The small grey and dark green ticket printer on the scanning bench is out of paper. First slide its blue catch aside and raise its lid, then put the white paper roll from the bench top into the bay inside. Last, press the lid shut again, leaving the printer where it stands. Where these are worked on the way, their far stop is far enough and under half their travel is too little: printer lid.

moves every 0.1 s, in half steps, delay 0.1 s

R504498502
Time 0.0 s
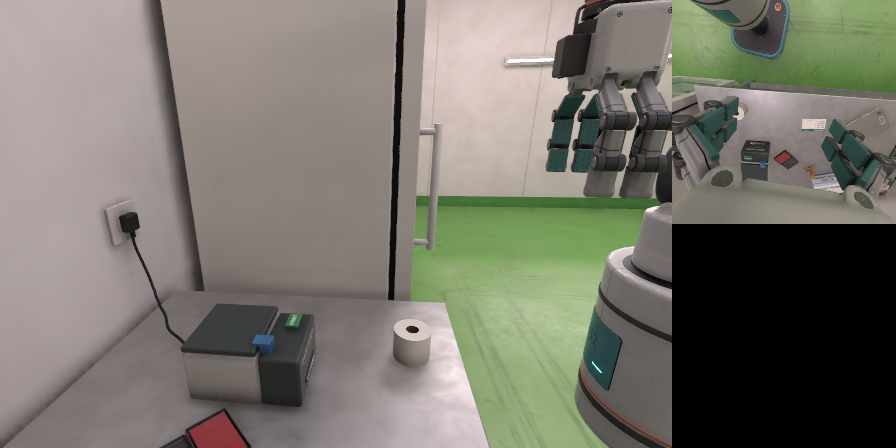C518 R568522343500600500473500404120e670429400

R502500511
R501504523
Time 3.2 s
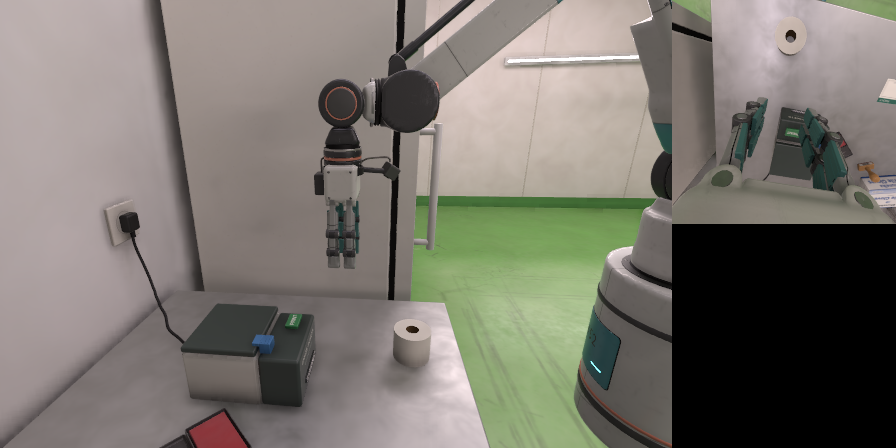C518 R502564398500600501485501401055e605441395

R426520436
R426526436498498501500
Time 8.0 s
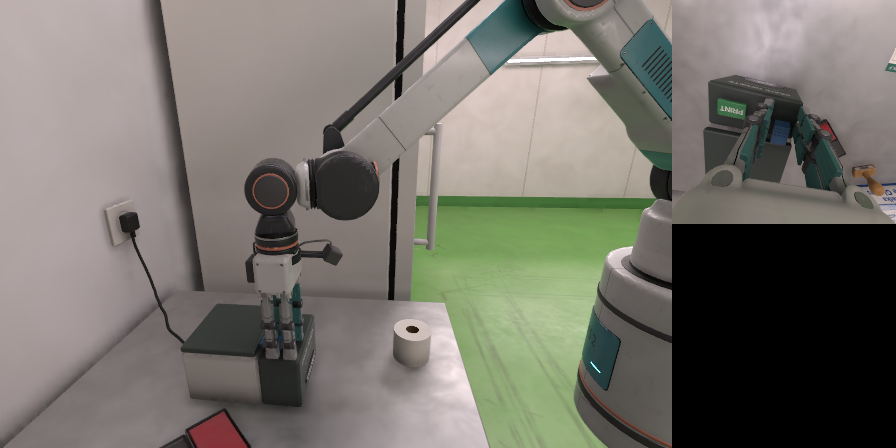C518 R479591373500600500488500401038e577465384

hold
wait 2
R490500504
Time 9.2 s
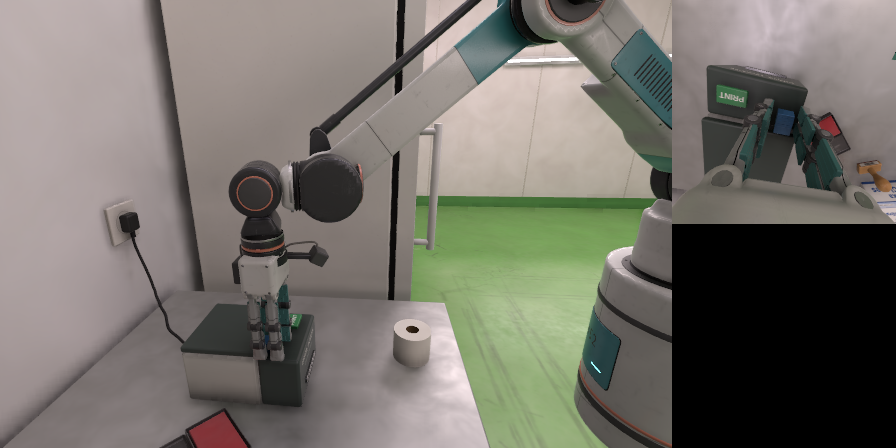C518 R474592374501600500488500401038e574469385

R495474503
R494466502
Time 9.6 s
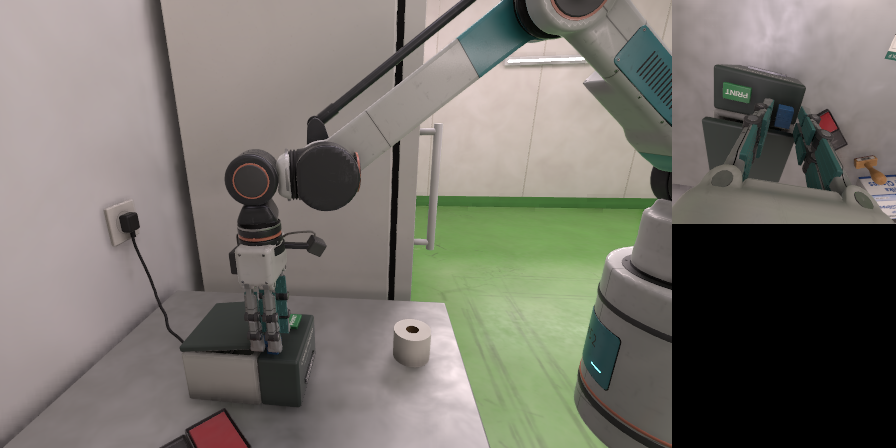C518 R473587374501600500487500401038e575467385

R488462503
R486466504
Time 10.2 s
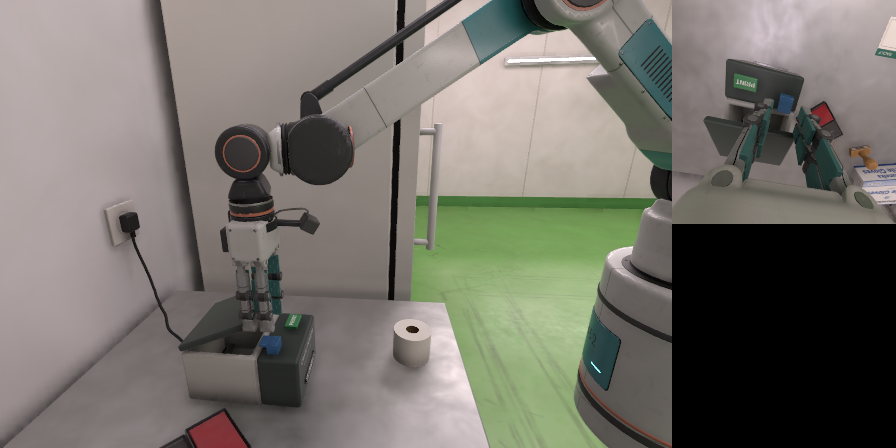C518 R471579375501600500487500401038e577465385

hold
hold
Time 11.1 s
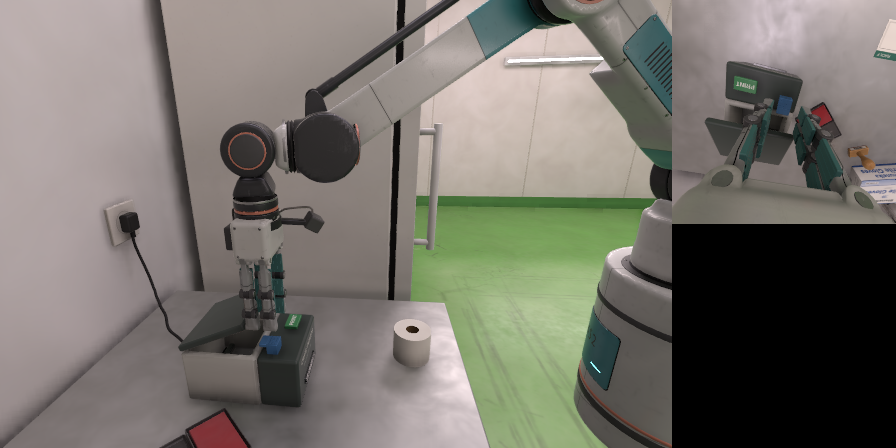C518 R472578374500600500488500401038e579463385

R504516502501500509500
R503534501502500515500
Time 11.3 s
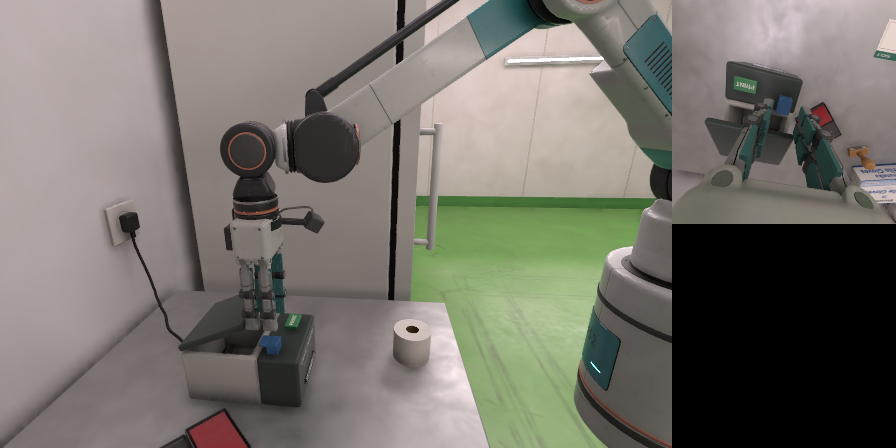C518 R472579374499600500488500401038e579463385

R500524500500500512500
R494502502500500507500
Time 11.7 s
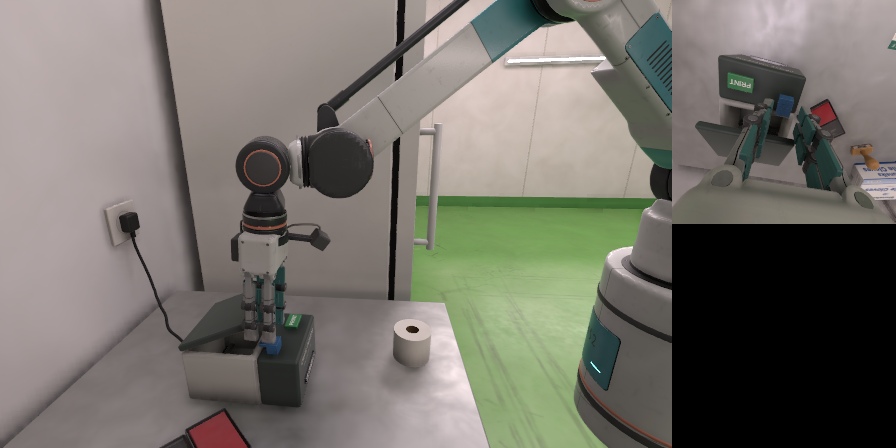C518 R471583374491600501488500401038e579462385

R477456505501500513500
R471452507502500515500
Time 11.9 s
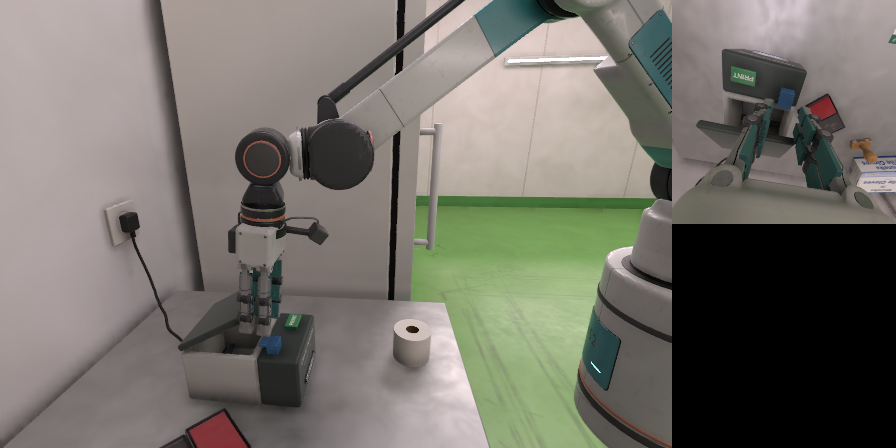C518 R469579374488599501488500401038e581461385

R462454507502500518500
R452456509503500519500
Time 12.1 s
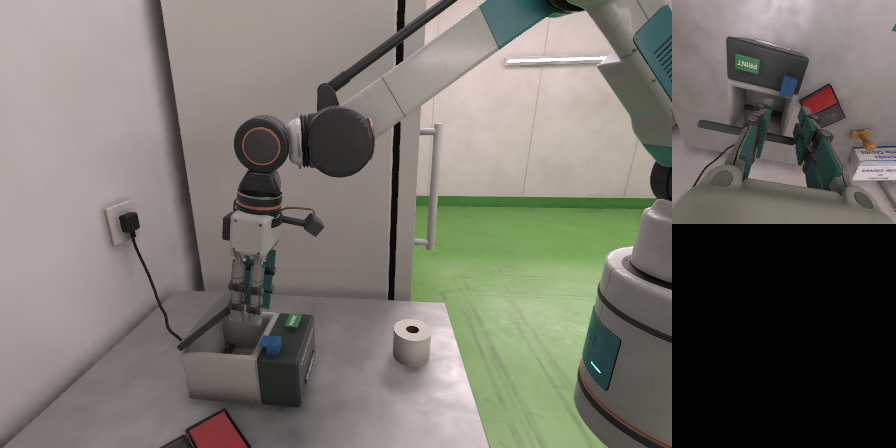C518 R465574375482598502488500401038e582459385

R440462510503500517500
R431470511501500513500
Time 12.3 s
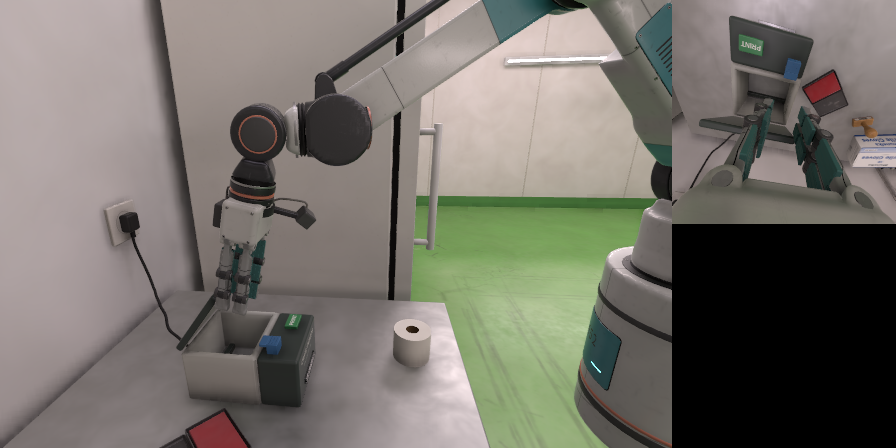C518 R460570376476597503487500401038e583459385

R428482510500500512500
R431492511502500511500
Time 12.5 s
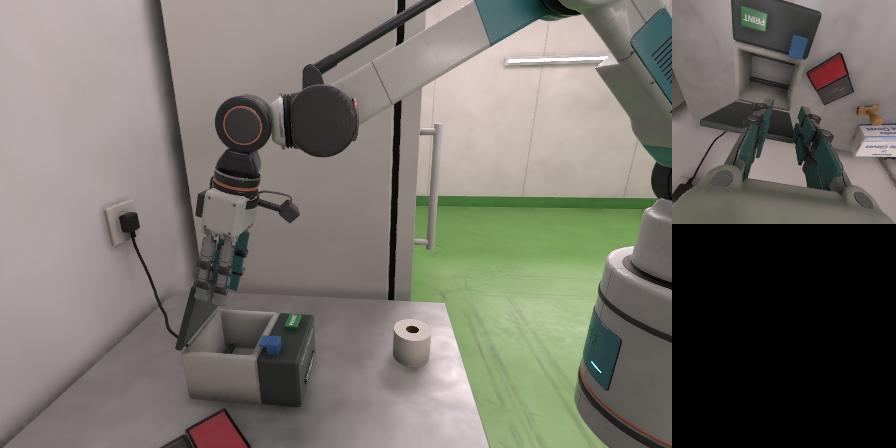C518 R452567377472596504487500401038e581461385

R442498509501500509500
R453500508500500507500
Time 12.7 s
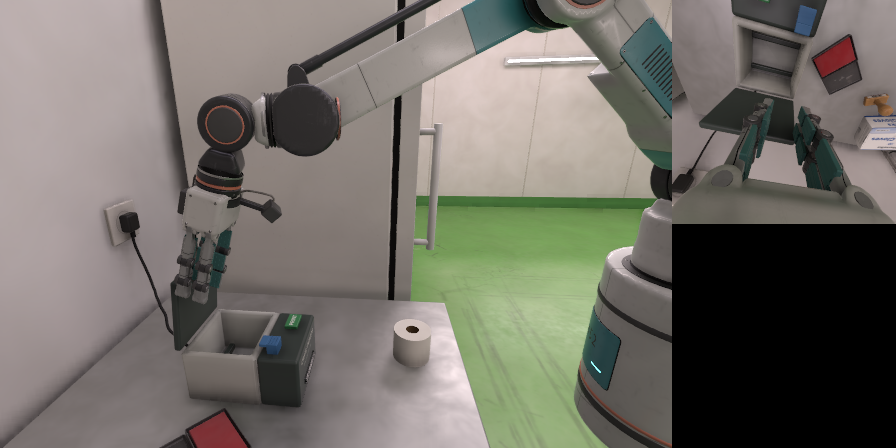C518 R445566378469595504487500401038e578464386

R467502507
R477502505500500504500
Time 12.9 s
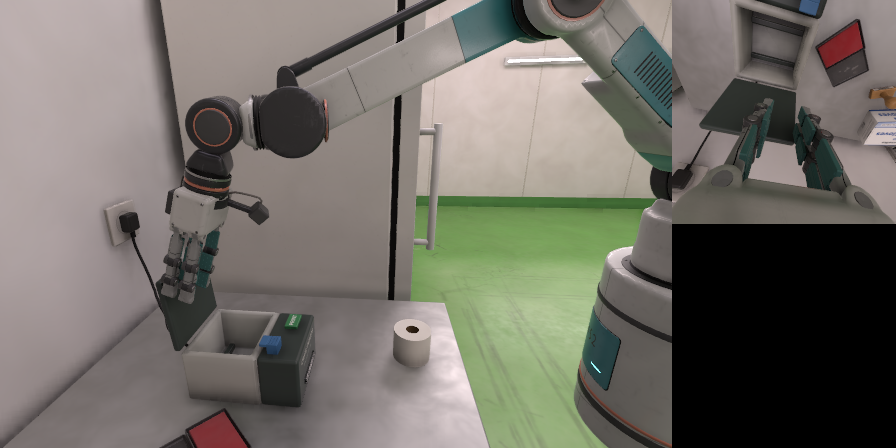C518 R440567378467594504487500401038e575467386

R488502503
hold
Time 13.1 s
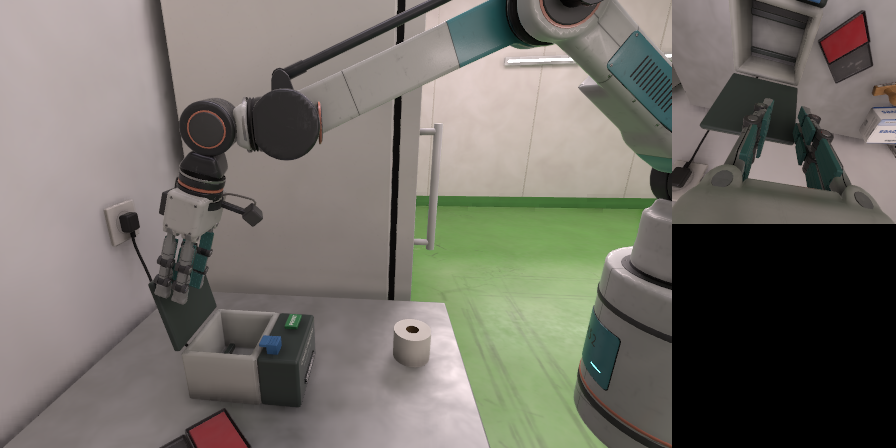C518 R438567378466594504487500401038e574469386

hold
hold
R517500501
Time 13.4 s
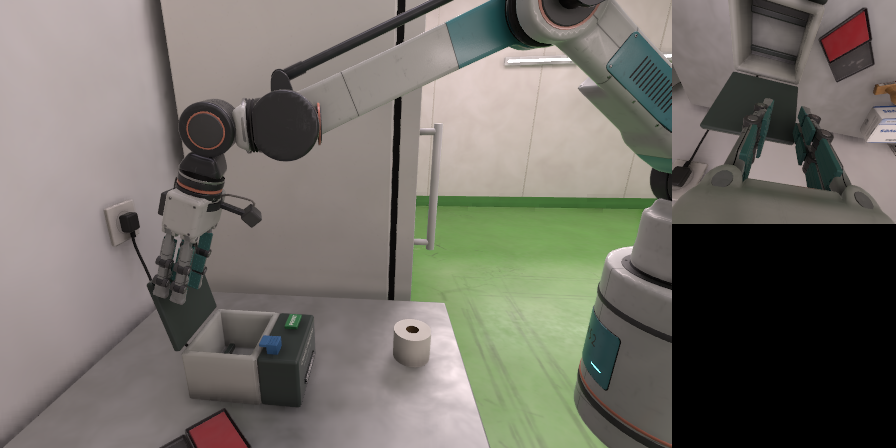C518 R438567378466594504487500401038e573470386

R537502498
R567504500501500497500
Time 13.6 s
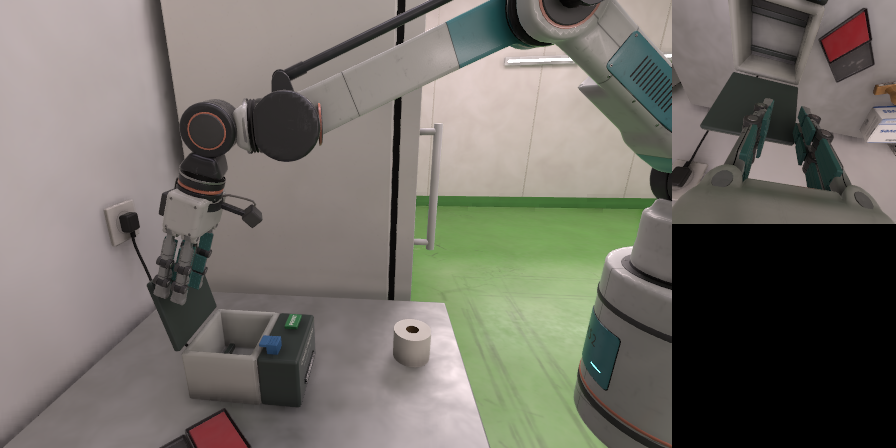C518 R439567378466594504487500401038e574469386

R591506506498500494500
R605508516499500491500
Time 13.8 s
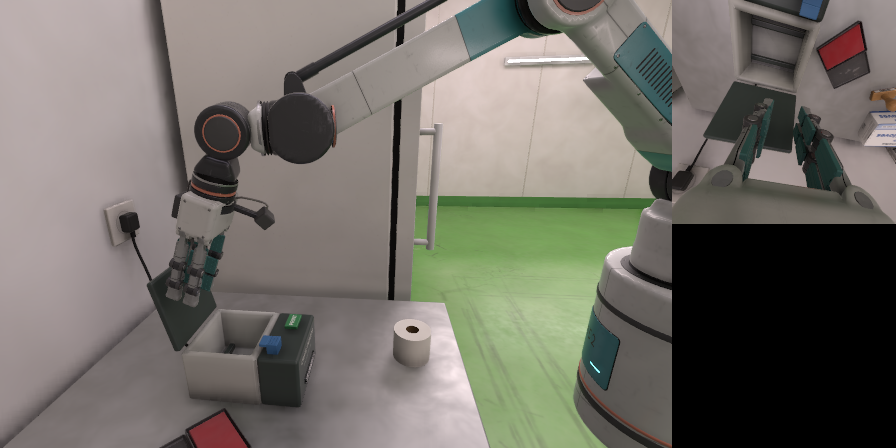C518 R445568378466594505487500401038e578464386

R608508524498500489540
R607510527499500487540
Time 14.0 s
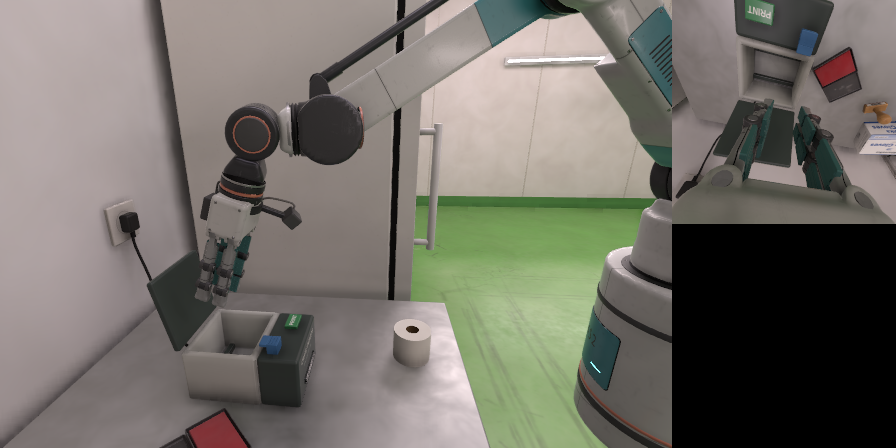C518 R456569380469595504487500401038e583458387

R607510527498500485540
R607510527498500485540
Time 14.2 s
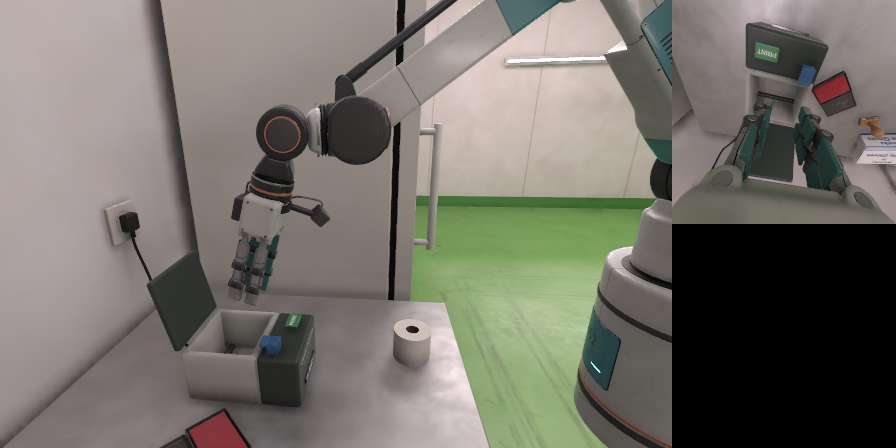C518 R468571383472596504487500401044e589453388

R607508527499500487534
R609508526499500487500
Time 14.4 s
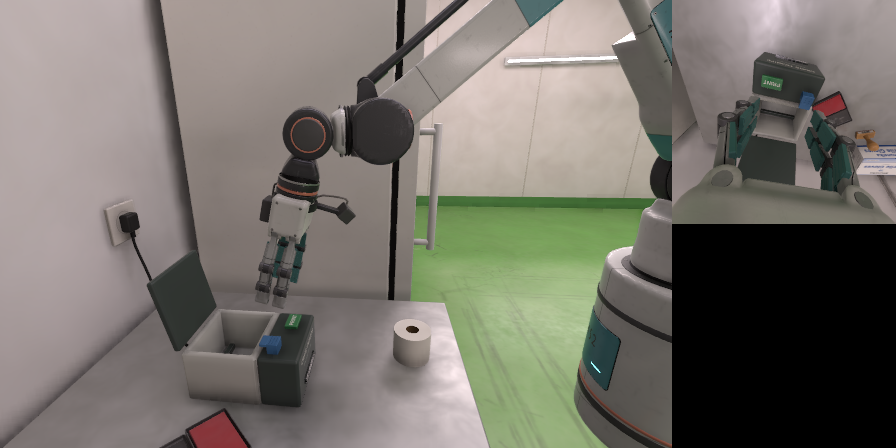C518 R479572385477597503487500401082e593449390

R610510528499500487500
R608510529499500487500
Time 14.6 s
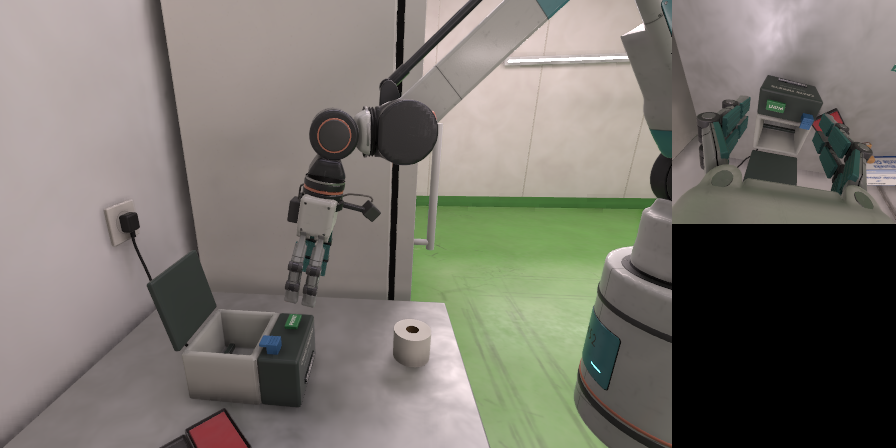C518 R491573388481598502487500401098e599445391

R607510527499500487500
R607510527498500485500
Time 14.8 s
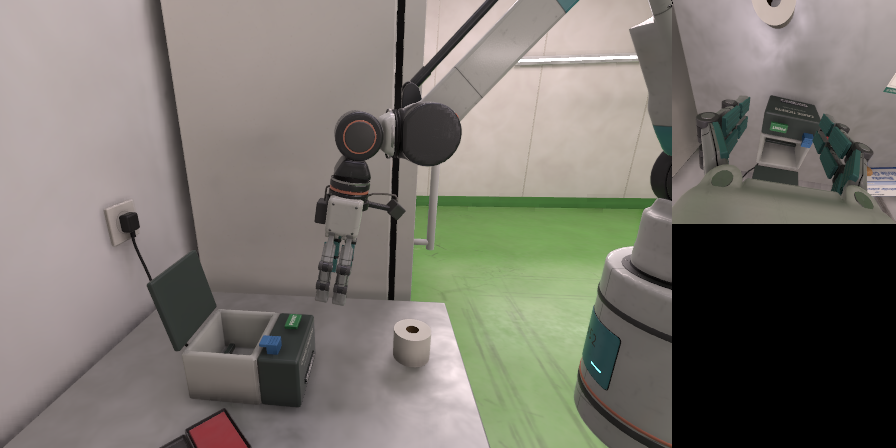C518 R502575391485599502487500401098e604442392

R607512527498500485500
R604522526498500485500
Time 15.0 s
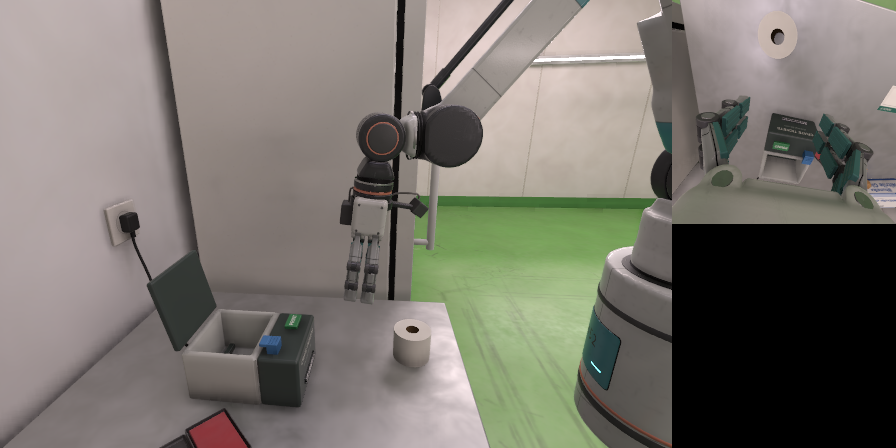C518 R514576394490600501487500401098e608440393

R598536523499500487500
R576556518500500488500
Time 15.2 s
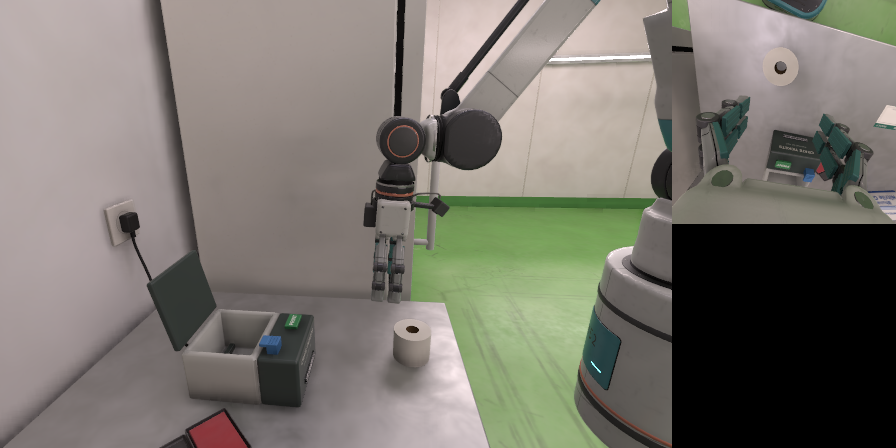C518 R525579397495600500487499401098e611438394

R551572513
R524562508
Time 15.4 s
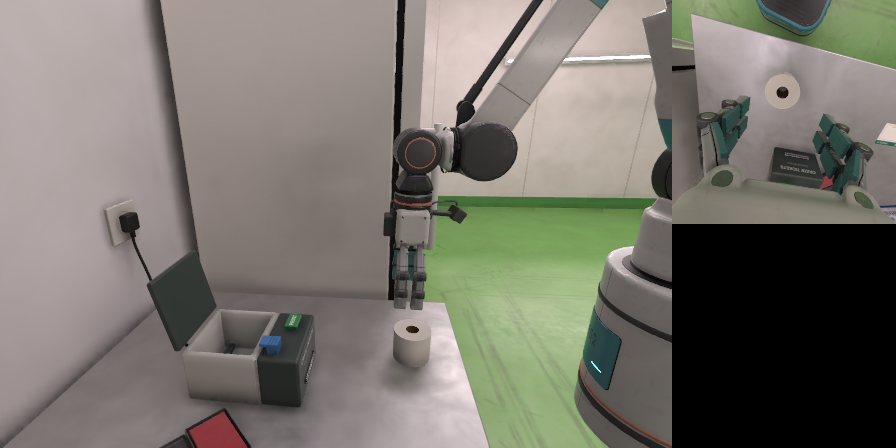C518 R534585398499600500488500401098e609439395

R509540504
R503518501
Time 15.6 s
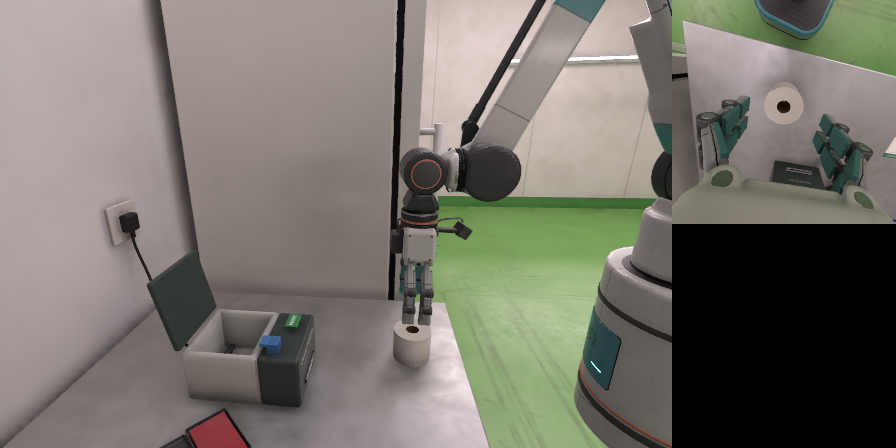C518 R537592399499600500487500401098e604442396

R503504501
hold
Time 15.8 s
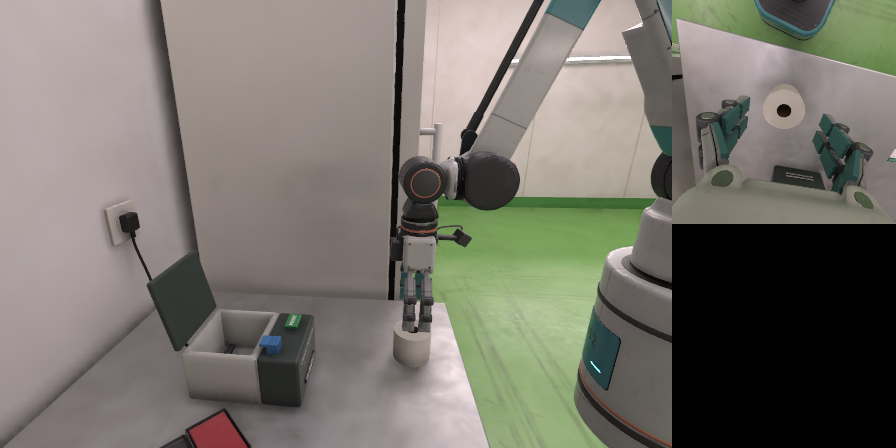C518 R537595399500600500487500401098e601444396

hold
hold
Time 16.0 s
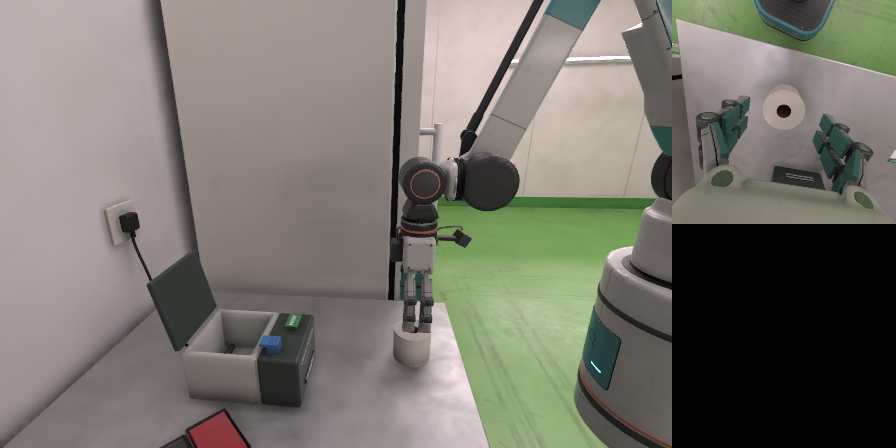C518 R537595399500600500487500401098e601444396

hold
R501498502
hold
R501498502
hold
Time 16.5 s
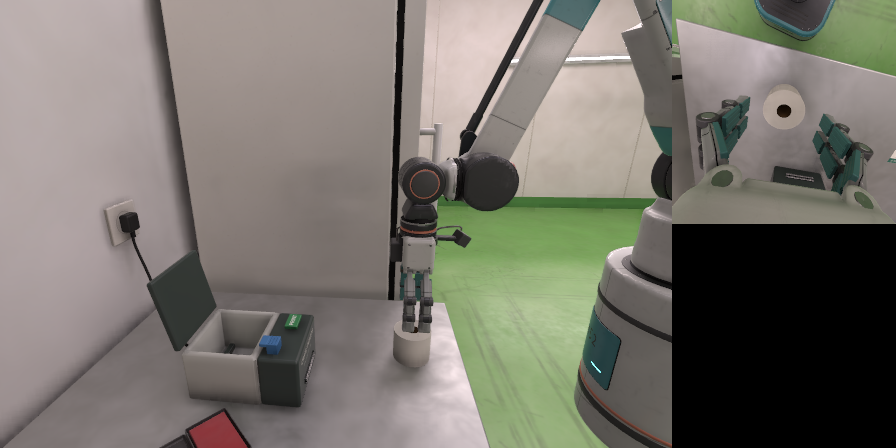C518 R537595399500600500487500401098e601444396

hold
R501510502500500500494
R501522502
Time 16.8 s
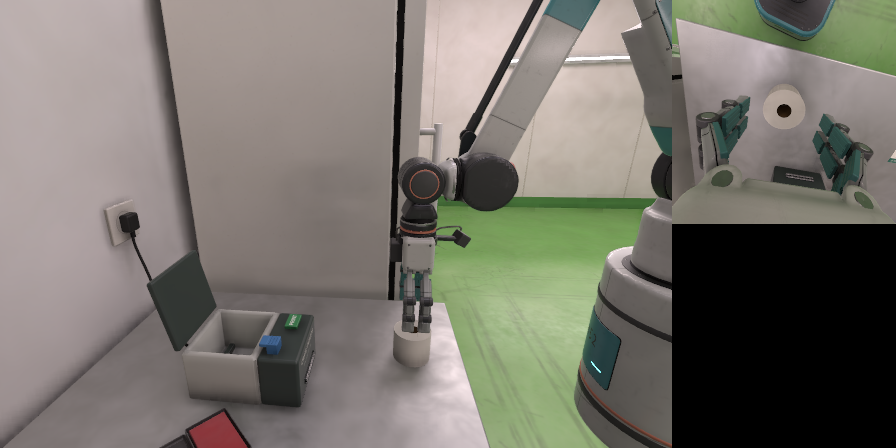C518 R537596399500600500487500401098e601444396

R500532500
R503534501
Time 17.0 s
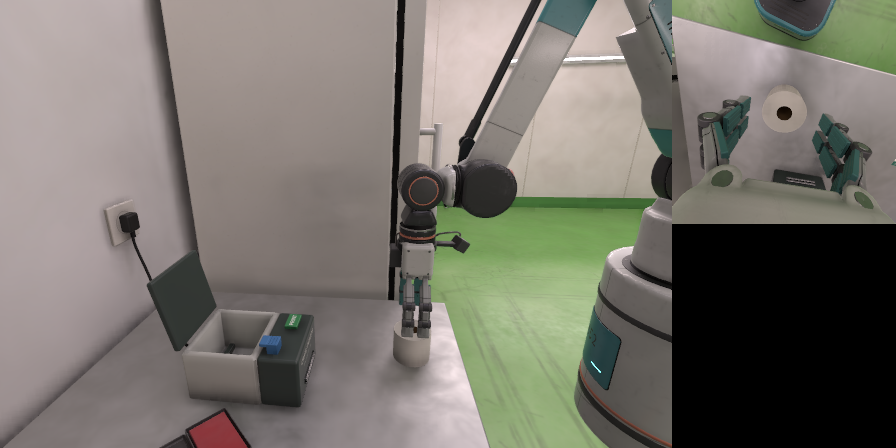C518 R537599399500600500487500401093e598446396

R503530501
R503522501
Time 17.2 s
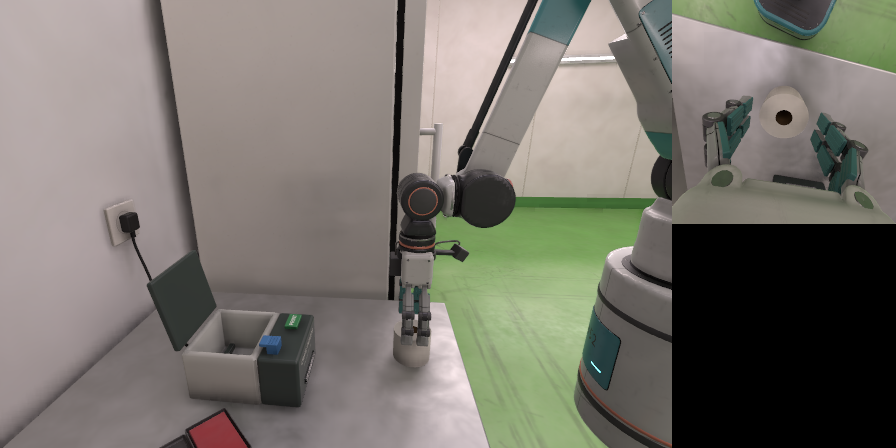C518 R537603399500600500487500401092e594448396

R503510501
hold
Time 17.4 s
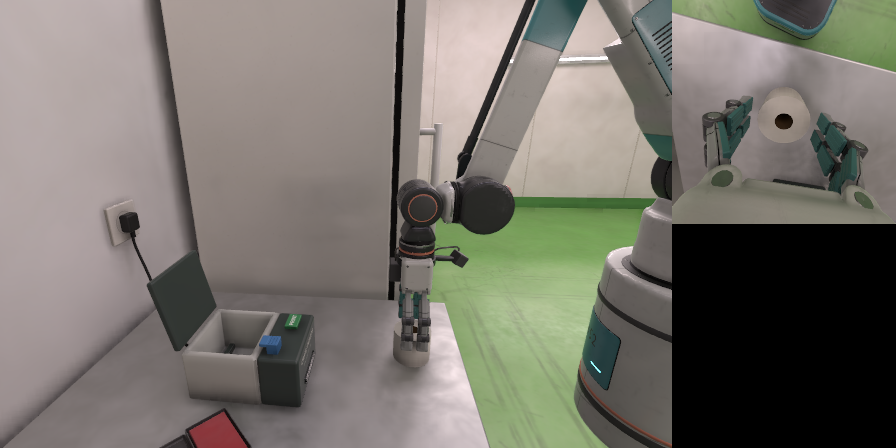C518 R537605399500600500487500401092e592450397

hold
R501498502500500500470
R501498502
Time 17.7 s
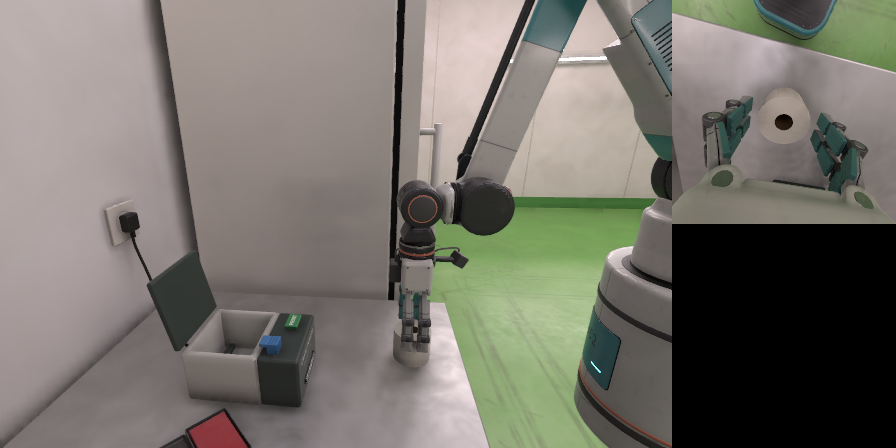C518 R537606399500600500487500401092e591451397

hold
hold
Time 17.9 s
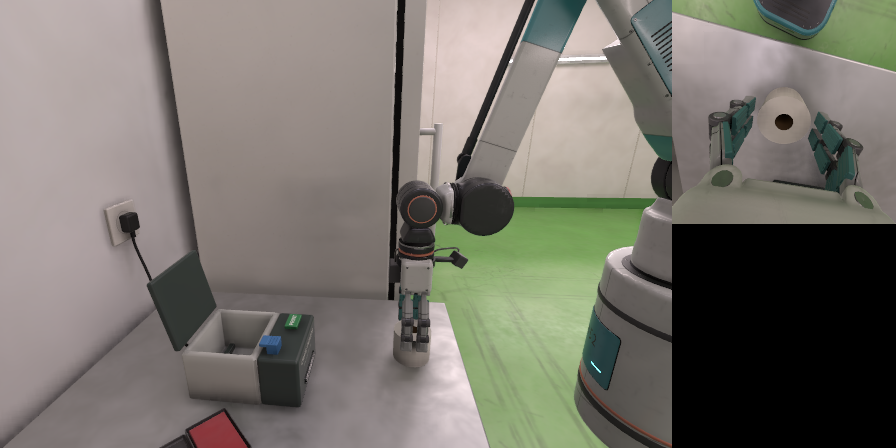C518 R537606399500600500487500401076e591451397

hold
hold
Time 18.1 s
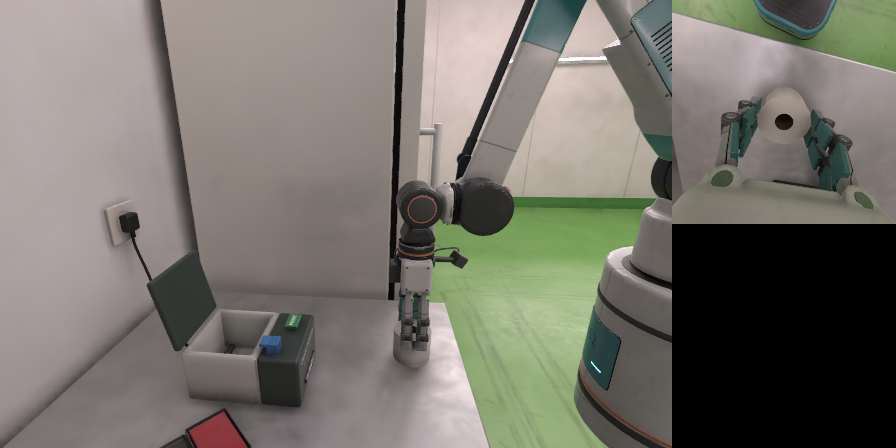C518 R537606399500600500487500401070e591451397

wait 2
R503482501
R503462501
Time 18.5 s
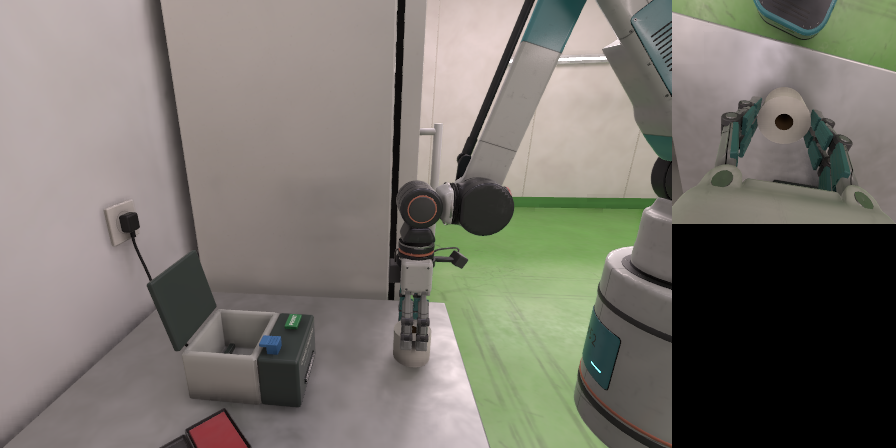C518 R537605399500600500487500401070e591451397

R504432502
R501408502
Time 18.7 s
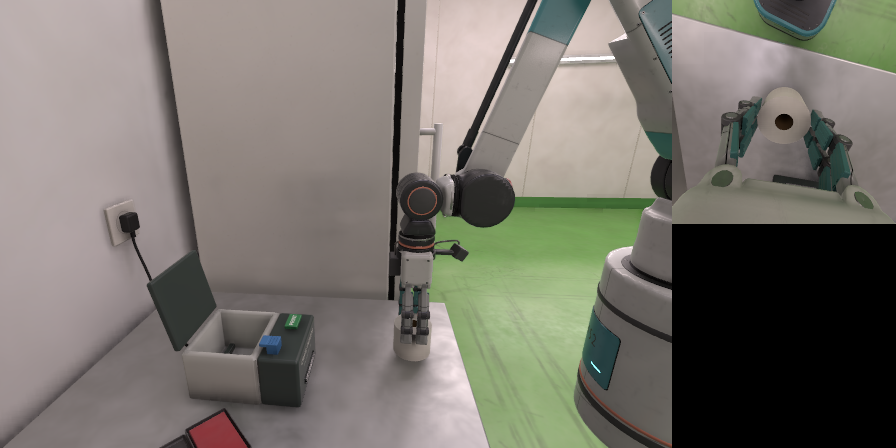C518 R537600399501600500487500401070e595448396

R493396500
R477398498499500503500
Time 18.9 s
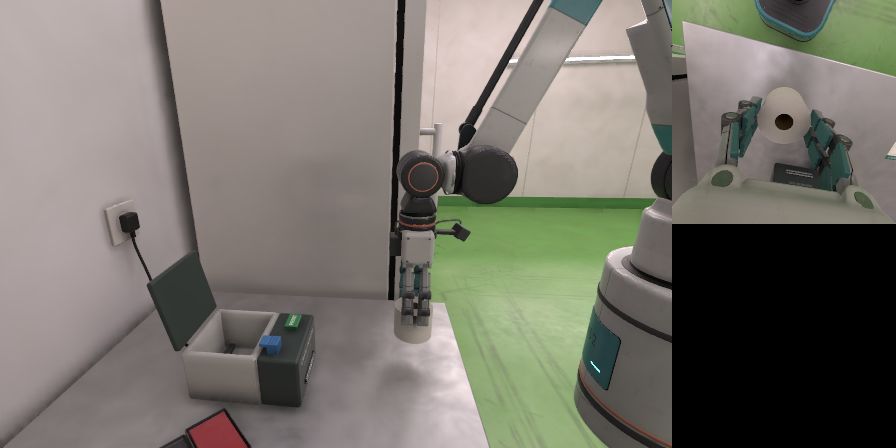C518 R536589399501600500487500401070e603442396

R451412493
R425432490
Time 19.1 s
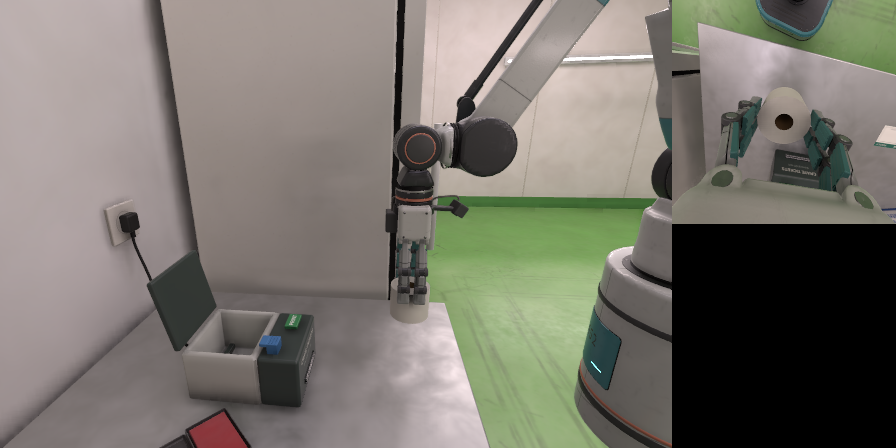C518 R533579399500600500487500401070e612437395

R405460489
R397480487
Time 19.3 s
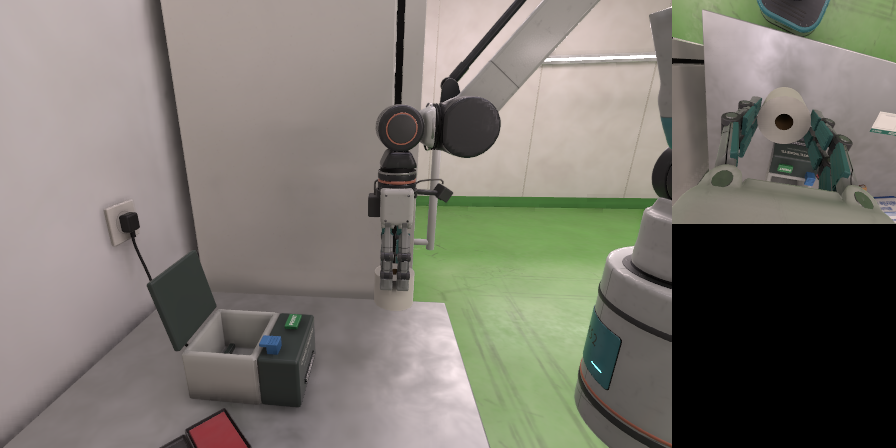C518 R524572398500600500487500401070e614437395

R394492486
R394496486
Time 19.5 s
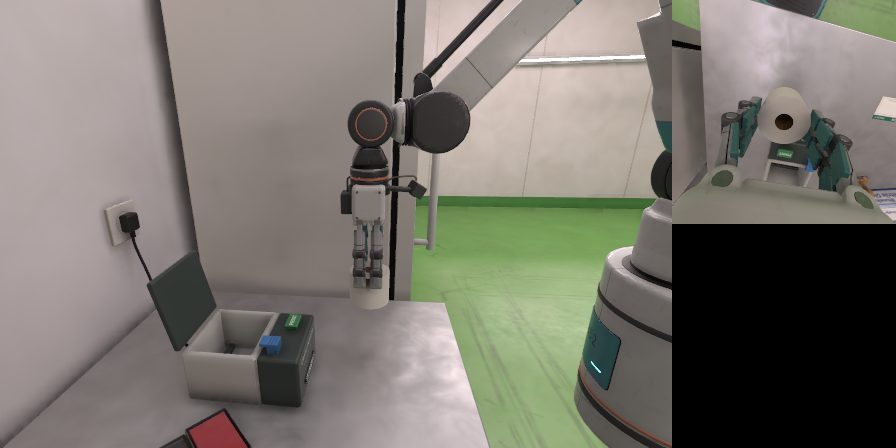C518 R512571396501600500487500401070e608440394

R395496488
R395496488
